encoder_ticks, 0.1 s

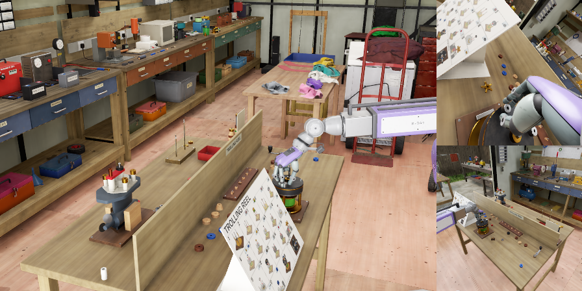R joints -19 84 79 14 -50 -24, 657 255 143, 0 -1 -100, 80 60 -1, 19, tips 15 30 122, 24 64 123, 7 65 123, -8 30 75, -18 32 67. Torso joints 701. Base. Camera 333 1837 907, 33 -87 -36, -94 -35 0
1836,3007,79,2205,1480,1772,19,15,30,122,24,64,123,7,65,123,-8,30,75,-18,32,67,701,0,0,2048

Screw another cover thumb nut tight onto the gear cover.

1886,3011,119,2414,1318,1344,17,15,32,122,24,61,123,7,63,123,-9,31,78,-18,33,71,701,0,0,2048
